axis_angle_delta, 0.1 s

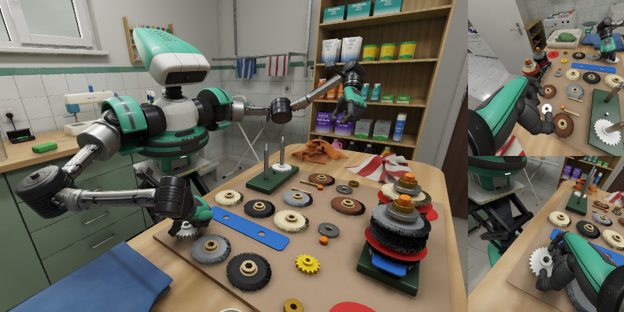R 398 -216 27, -41 -7 -91, -17 99 0, 26, tips 16 19 107, 16 75 108, 6 44 74, -10 40 66, -21 39 59. L 566 311 231, -27 -32 -91, -74 67 -1, 24, tips 17 -20 106, 17 -74 108, 6 -44 74, -10 -40 66, -21 -39 60. Base. Camera 859 -481 413, -66 66 -35, 71 70 -3

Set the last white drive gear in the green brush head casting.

right position: 0.0 0.0 -0.3; gripper: 2.6; thumb: 0.0 0.0 0.0; index: 0.0 0.0 0.0; middle: 0.0 0.0 0.0; ring: 0.0 0.0 0.0; little: 0.0 0.0 0.0
left position: 0.0 0.0 0.0; gripper: 2.4; index: 0.0 0.0 0.0; middle: 0.0 0.0 0.0; ring: 0.0 0.0 0.0; little: 0.0 0.0 0.0
